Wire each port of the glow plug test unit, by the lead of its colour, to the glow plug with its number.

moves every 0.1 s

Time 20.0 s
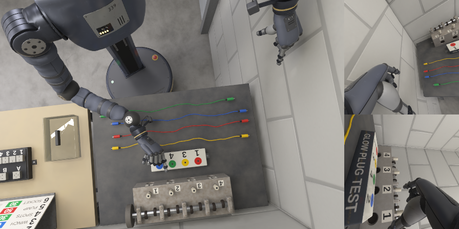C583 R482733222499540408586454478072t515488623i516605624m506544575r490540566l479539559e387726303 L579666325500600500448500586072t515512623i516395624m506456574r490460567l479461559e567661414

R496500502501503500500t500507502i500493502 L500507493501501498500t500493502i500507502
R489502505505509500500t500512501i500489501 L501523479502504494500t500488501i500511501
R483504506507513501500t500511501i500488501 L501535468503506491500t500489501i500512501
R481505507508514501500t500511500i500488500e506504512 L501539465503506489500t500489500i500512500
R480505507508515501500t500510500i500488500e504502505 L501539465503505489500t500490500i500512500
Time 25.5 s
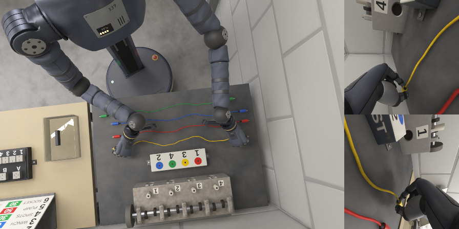C583 R438754239436576494507498400002t515534624i516559626m506544571r490540563l479540556e398727308 L582754252564576507488502599003t515467625i517443626m506457571r490460563l479461557e543702352

R523479496497504484500t500506498i501493498m500500497 L483475483494496515500t501493498i500506497m500500497
R524482495497505483500t501507498m500500497r500500497l500500498 L481476481494496517500t501493498m500500497r500500497l500500498e501491489
R525485495497504483500m500500497l500501498 L481476481494495517500m500500497l500500498e501490487
R525487496497504482500t501508498m500500497r500501498 L482476482494495517500m500500497r500499498
R524488496497505482500 L483477483494495516500
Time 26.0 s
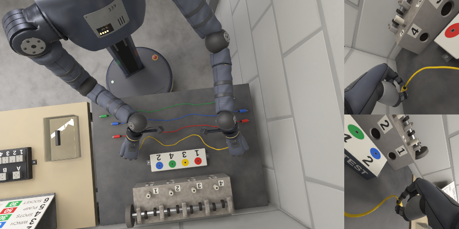C583 R453746237464593494497492400003t515534624i516559626m506544566r490540559l479540553e407727308 L571742242537593501477508597003t515467624i516442626m507456566r490460559l479460553e543697346

R523489495497505482500e511498500 L482477483493495516500
R523489496497504483500r499502499l500501500e504497493 L483476482493495517500
R523490496497504483500e501497491 L483476482494495517500m500499500r500499499l500499499
R523491495497504482500e498497489 L483477483494495516500
R523491496497504482500e496497486 L482477483494496516500
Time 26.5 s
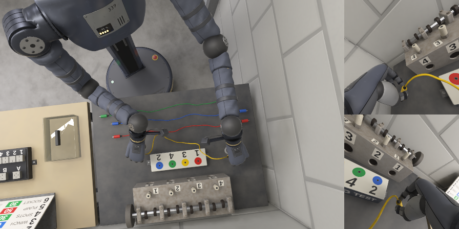C583 R467741234496599490485490402003t515534624i516559626m506544566r490542558l478541553e409725305 L560729232507599491465511593004t515467624i516442626m507456565r490458558l478459553e541694339

R523490496497504482500e495497485 L483477483494496517500
R523490496497504482500e494496485 L482477483493495517500
R523491496497505483500e494495485 L483478483493495516500
R523492496497505483500e495495485 L483477483494495516500
R524493496497504482500e494496486 L482478483494495517500
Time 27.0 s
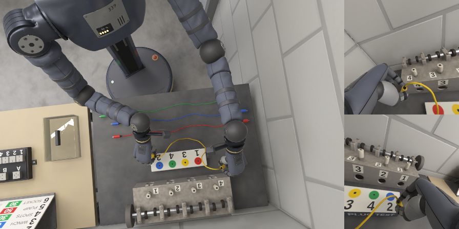C583 R482736232528595484474491404003t515534624i516559626m506544566r490542558l478541553e407723297 L549716221477595478453509588004t515467624i516442626m507455566r490458558l478459552e537690332

R524493496497504482500e495495486 L481480483494495517500
R524494496498504482500e496494486 L481481482493495516500
R526496496498504482500e498494487 L481484482493495516500
R527499496497504483500t501509498e500494487 L479490481494496516500
R529505496497504484500t501508498i501493498e503493488 L478499480494496515500
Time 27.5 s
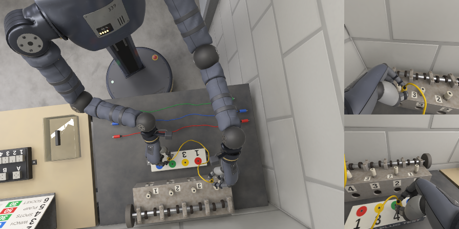C583 R496733230554581477465496406003t515534624i516559626m506544566r490542558l478541553e405720289 L539708211454581465444504583004t515467624i516442626m507455566r490458558l478459552e531688325

R528511495498504486500e506493489 L478508480495496513500
R523514495498503490500t501509498i501492498e508496495 L482514484496497509500
R516514495499501493500t501510497i501491497m500501499r500500499l500500499 L486514488497498506500
R509508498t502511496i502489496m500501498r500501498 L492509494499499503500
Rt502513496i502487496
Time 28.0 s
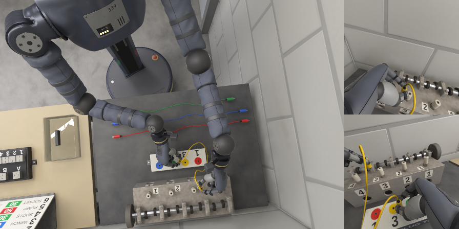C583 R507739227565570473461500408003t515534624i516559626m506545564r490543557l478541552e409718287 L530713203443571458440500580004t515467624i516442626m507455566r490458558l478459552e524688321

Rt501508498i501492498l500500499 L500499501
Rt501507498i501493498
Rm500499501r500500501l501500500 Lt502492498
Rl501500501
Rt501508498
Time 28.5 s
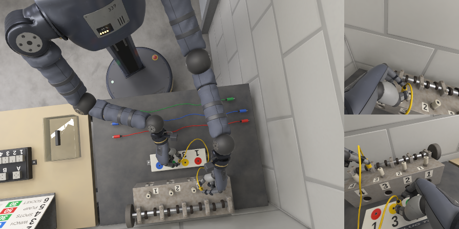C583 R507739227565570473461500408003t515534624i516559626m506544565r490543557l478541552e409718287 L530713203443571458440500580004t516467624i516442626m507455566r490458558l478459552e524688321

hold
hold
hold
hold
hold
hold
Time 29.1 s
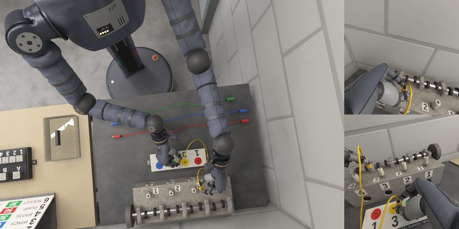C583 R507739227565571473461500408003t515534624i516559626m506544565r490543558l478541552e409718287 L530713203443571458440500580004t516467624i516442626m507455566r490458558l478459552e524688321

R505501498t501509497i501492497 L495500496501500500500t501491497i501508498m500500499e504493498
R511502496500501500500i501491497 L490500492502500499500e503487494
R513502495 L489500491r499499499e499488493
R513503495501500500500m500501499r500500499 L489500492501500499500i501510497m500500499l500500499e496491493
R509505496 L492503495e496494494
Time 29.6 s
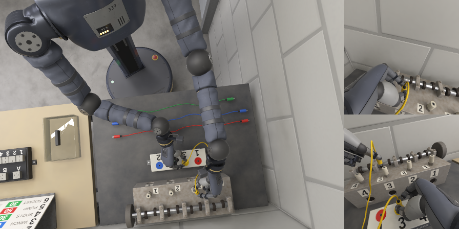C583 R512740225565571472460501408003t515534624i516559626m506544565r490543557l478541552e415716286 L525713200444572459440499580003t516466624i516441626m507455565r490458557l478459552e524683318

R506505498 L495505496501500499500e497494496
R502505499 L497506498e499496498
R501505500 L499505500e501498500
R500505500 L500504500e502498500
R500505501 L501505500e501498500
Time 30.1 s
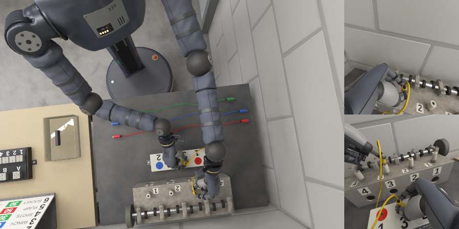C583 R514743224565571473460501408003t515534624i516559626m506545564r490543557l479541552e417716287 L524716199445573460440499580003t516466624i516441626m507455564r490457557l478459552e524681317

R500507501 L501507501e501500500
R500509500 L501508501e501501501
Rt501510497i502490497l500500499 Lt501490497i502511496m500500499r500500499e500501500
R500506500t500512496i502488496m500500499 L501506500t500488497i502513496
Rt500514496i502486496r500500499 Lt500487496i502515495r500499499
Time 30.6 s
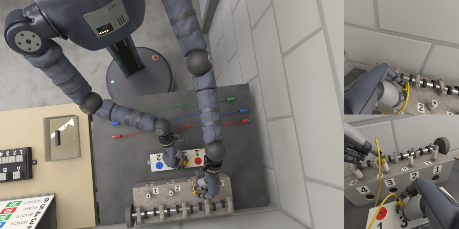C583 R514745224565570472460501408003t516535624i516559626m506545564r490543557l478541551e417716287 L524717199445573459440499580003t517466624i516442626m507455563r490458556l478459551e524681317

Rt500515495i502484495 Lt500485495i503516494
Rt500520493i503480492 Lt501481493i504521492
Rt502529487i506470485 L499505501t502471487i506531485
R500504501t502531486i506468484 L498505501t502469486i505532484e503501502
R500505501t502532485 L499506501i504533483e504499502
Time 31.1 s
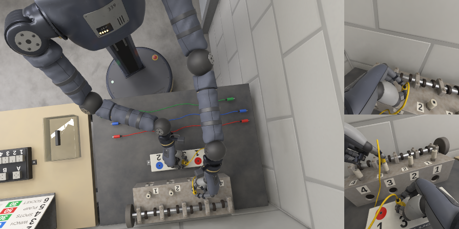C583 R514745224565570472460501408002t516535624i516558626m507545563r490543556l478541551e417716287 L523718199445573459440499580001t516465624i517442626m507455563r490457556l478459551e525681318

R500507501 L500508501e502500501
R500510501 L500511501
R501513501 L501514501
R501515500 L501516501
R501516500 L501516500
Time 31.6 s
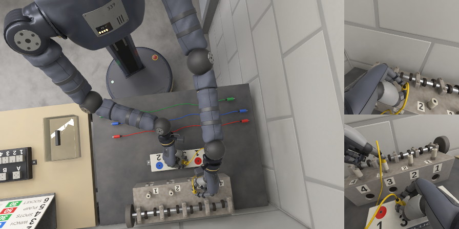C583 R514747225566570472460500408001t516536624i517559626m507545563r490543556l478541551e417716288 L523719199445572458440500580001t516465624i516442626m507455563r490457556l478459551e525681318

R501516501 L501515500
hold
hold
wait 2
R501506500 L500507501
R500501500 L500501500
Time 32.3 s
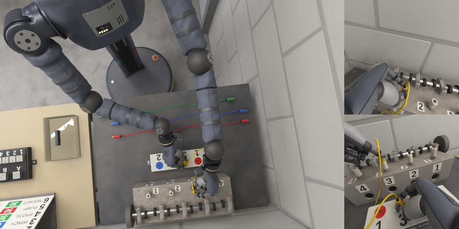C583 R514747225566570472460500408001t517536624i517559626m507545563r490543556l478541551e417716288 L523719199445572458440500580001t516465623i516442626m507455563r490457556l478459551e525681318

R500499500 L500499500
R500498500 L500497500e504496500
Le503496500
Rt502524490i504474488m500500499r500501499l500501499 Lt504473488i506530485l500499499
Rt501515494i502482493 Lt504471487i506531484
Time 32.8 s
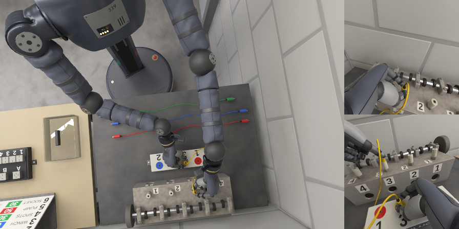C583 R514746225565571473460501408002t515535624i516559626m507545562r490543556l478542551e417717288 L523719199445573460440499580001t515465624i516442626m507455563r490457556l478458551e526680318

Rt501514495i502484494 Lt505470486i507533483
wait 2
R499499501
hold
Rt502517494i503483493
Rt502520493i504480492
Rt502523491i504477490
R499498501t503526489i504474488
R500498501500501500500t501513496i500485495 L500498501500499500500t502484494i503517493
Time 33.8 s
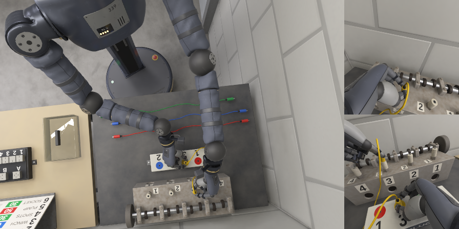C583 R514746225565571473460501408002t516535624i519559626m507545562r490543555l478542550e416717288 L523719199445573460440499580001t515465624i516442626m507455563r490457556l478458551e526680318

R500498501500502500500t500499500i498499500 L500498501500498500500t500501500i500501500
R500498501500503500500t500498500i499501500 L500498501500497500500t500501500i500499500
R499499501499504500500t500497500i499502499 L500498502500496500500t501502500i500497500
R495495503t500496500i499503499 L503495505t501502500i500496500
R488488507500501500500t501492500i499509499m500500502r500499502l500499501 L509489509500499500500t501507500i499491499m500500502r500501502l500501501
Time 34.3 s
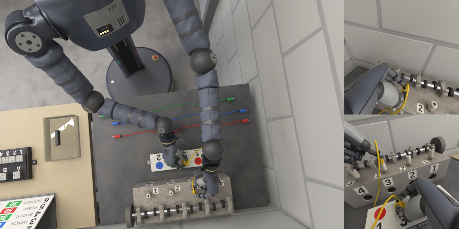C583 R514745225564571469456501410006t514532624i516561626m507545562r490543555l478542550e418717289 L524717199447573457436499577006t515468624i516439626m507455563r490457556l478458551e528681319

R480480510501500502500t500490500i499512500m500499507r500496504l501498505e481503497 L516481515501500498500t500512500i499487499m500501505r500502506l501503503
R472476513502498507500i499509500m500499505r500499505l500498504 L522477522502502495500t500509500i499490499m500501504r500501504l501502506
R468479513502496512500t500495500m500500506r500499503l501498506 L525479527504504491500m500501507r500503504l501501504
R469486512502495515500m500500506r500500506l500500503 L525488529506505487500i500499500m500500506r500502504
R472493511503495517500l500500503 L523498528507505484500m500500506r500501505l500500502
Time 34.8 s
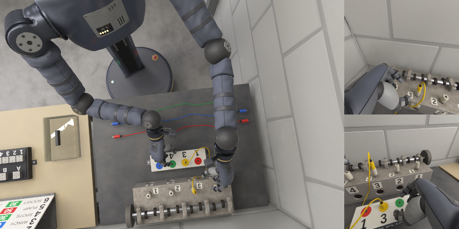C583 R498735231553580474460497408022t515522624i515573626m507544570r490541561l478539557e407718287 L536707212456582464440503580022t515479624i515427625m507457571r490460562l478460556e541681329

R474498510504495519500m500499504r500499505l500500502 L522507527507505483500m500500502
R475501509504494519500r500500502 L520513525507506483500i500501500m499500501
R475502509503494518500l501500501e490494489 L519516524507506484500l501500502e515497515
R476503509503495518500l501500501 L519518524507505484500
R477504509503495518500 L519518524507505484500m500500501
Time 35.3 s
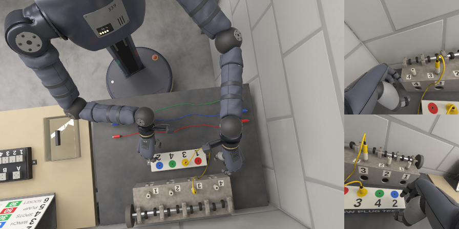C583 R483735237524595483472490405022t515521624i515573626m507543574r490540566l479540559e401716282 L548715227482596479450510586022t515479624i515427625m506457574r490460566l479460559e550681338

R478504509503494518500 L519519524508506483500l500501501
R477504508503495518500 L519519524508506483500
R477505509504495518500 L518520524507505484500
R477505509504495518500 L518520524507505484500
R478505509503495518500 L518520524507505483500
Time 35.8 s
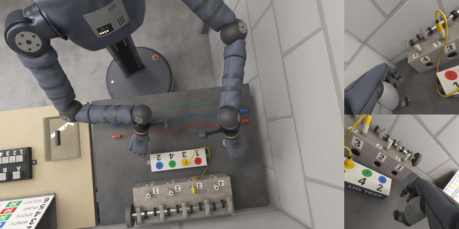C583 R469738242492599490486489402022t515521624i515573626m507543574r490540566l479539559e398714279 L560726241512599493463511592022t515479624i515427625m506457574r490460566l478461560e555682347

R479505509503494518500e499508511 L518520524507505483500
R478506509503495518500e505523535 L518521524507506484500
R476507510503495518500e507526545 L518520524507506484500
R475507511503495518500e504519539 L519520525507505484500
R475508510503495518500e500513531 L519521526507505484500
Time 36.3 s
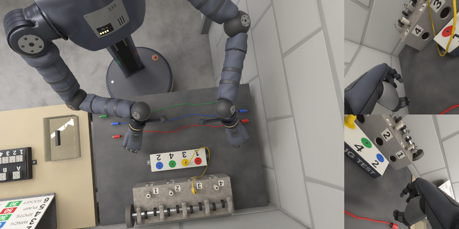C583 R456741247463593493498491400022t515521624i515573626m507543574r490540566l479539559e399722294 L570736253540592502475508596022t515479624i515427625m506457574r490460566l478461560e559684356

R475510510503495518500e495510524 L520523526507505483500
R473513511503494518500e490508520 L521524527506505484500
R473516511502495517500e484505515 L521523527506505486500
R474519511502496514500e482503512 L520522526505504488500
R479522509502497510500e486504517 L515522520503502492500
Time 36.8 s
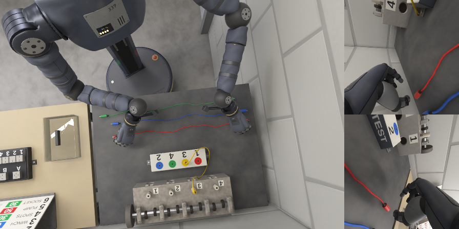C583 R439748253434575492510498401022t515521624i515573626m507543574r490540566l479539559e393726304 L584749270567574508486502599022t515479624i515427625m506457574r490460566l478461560e561686365

R487523505501498506500e492504518 L509522512502501496500
R494518502500499503500 L505517505501501498500
R498509500
hold
hold
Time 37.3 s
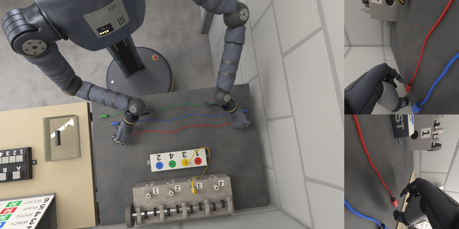C583 R435756254430571491512500401022t515521624i515573626m507543574r490540566l479539559e390727309 L586756273570571508488500599022t515479624i515427625m506457574r490460566l478461560e560689367

hold
hold
hold
R501500499
hold
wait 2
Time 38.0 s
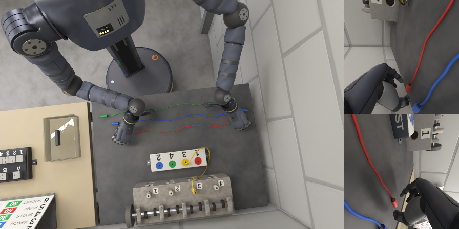C583 R435756254430571491512500401022t515521624i515573626m507543574r490540566l479539559e390727309 L586756273570571508488500599022t515479624i515427625m506457574r490460566l478461560e560689367

R500505500t500504500i500494500 L500505499500500499500t500496500i500505500
R499510499 L500510498501500499500
R499511499t500504500i500494500 L500512499i500506500
R500509500t500503501i500494500 L500510500t500497501i500506500
R500506501t500503500i500494500 Lt500497501i500506500
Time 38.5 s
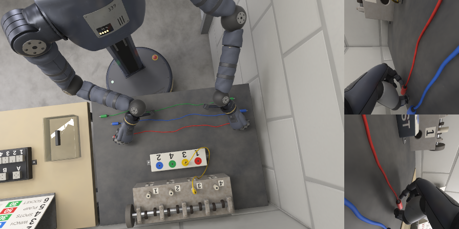C583 R435760254430571491512500401014t514525625i515566626m507543574r490540566l479539559e390727310 L586760273570570509488500599015t514475624i515433626m506457574r490460566l478461560e558691365

Rt501504500i501494500 Lt501496500i501506500
R499502501501500500500t501506500i501492500 Lt501494500i501507500
Ri501491499 L500503500t501494500i501507500
Rt500505500i501490499 Lt500495500i501508500
Rt500505500i501489499 Lt500494500i501509499
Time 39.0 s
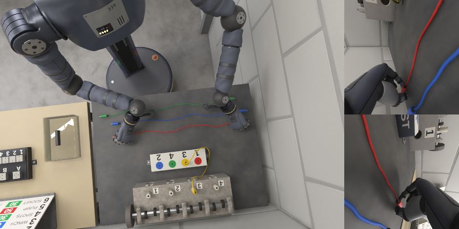C583 R435760254430571491512499401006t515532625i515562627m507543574r490540566l479539559e390727310 L586760272571570509488500599005t515468625i515439627m506457574r490460566l478461560e558691365

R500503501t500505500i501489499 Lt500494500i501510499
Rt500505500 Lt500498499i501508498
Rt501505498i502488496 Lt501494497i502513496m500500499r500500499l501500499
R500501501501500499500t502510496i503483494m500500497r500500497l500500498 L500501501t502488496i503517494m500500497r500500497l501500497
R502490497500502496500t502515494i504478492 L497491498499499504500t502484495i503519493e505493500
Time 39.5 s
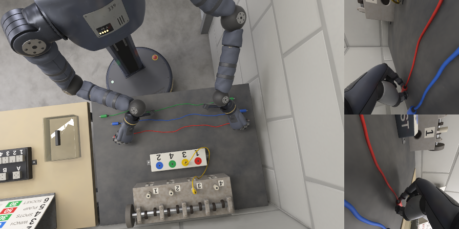C583 R435759254431572491512499401003t515533625i516557627m507543573r490540564l479539558e390727310 L586760273570571509487500599003t515467624i516443626m506457573r490460564l479461558e558691365

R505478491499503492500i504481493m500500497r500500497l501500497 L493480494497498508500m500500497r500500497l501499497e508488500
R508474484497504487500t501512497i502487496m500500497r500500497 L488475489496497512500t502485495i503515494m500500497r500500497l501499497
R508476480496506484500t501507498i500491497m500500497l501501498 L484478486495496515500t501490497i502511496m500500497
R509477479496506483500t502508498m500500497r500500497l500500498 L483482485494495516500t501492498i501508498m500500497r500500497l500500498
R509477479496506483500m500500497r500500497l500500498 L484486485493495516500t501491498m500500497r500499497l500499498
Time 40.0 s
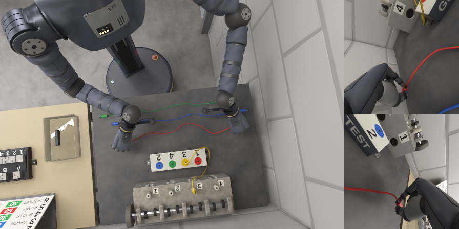C583 R440748245449586492502493400003t515532625i516557627m507543569r490540561l479540555e393727307 L579750266552585506481505598003t515468625i516443626m506457569r490460561l479460554e561686364

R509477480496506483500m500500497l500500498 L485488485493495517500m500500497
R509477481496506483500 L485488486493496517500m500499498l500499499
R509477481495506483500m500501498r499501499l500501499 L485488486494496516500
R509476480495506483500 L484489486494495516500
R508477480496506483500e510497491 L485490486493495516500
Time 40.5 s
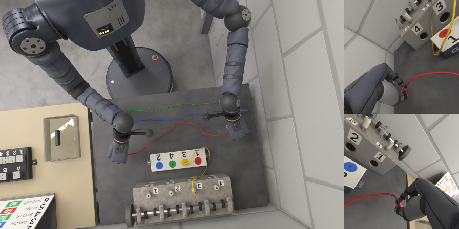C583 R446735234479597490487487402004t515532625i516557627m507544565r490541558l479541553e399726304 L569743258523597497469510595004t515467625i516443627m506456566r490459558l479459553e560686362

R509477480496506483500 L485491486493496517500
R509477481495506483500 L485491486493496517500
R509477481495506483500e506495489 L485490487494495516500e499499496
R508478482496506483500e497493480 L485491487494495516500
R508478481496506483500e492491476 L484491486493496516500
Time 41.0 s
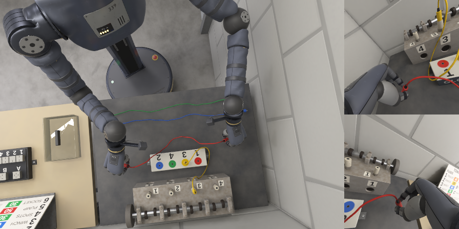C583 R453721222513598482469486406004t515532625i516557627m507544565r490541558l478541553e402724297 L559738249489598484457510590004t515467625i516443627m506456566r490459558l479459553e559686359

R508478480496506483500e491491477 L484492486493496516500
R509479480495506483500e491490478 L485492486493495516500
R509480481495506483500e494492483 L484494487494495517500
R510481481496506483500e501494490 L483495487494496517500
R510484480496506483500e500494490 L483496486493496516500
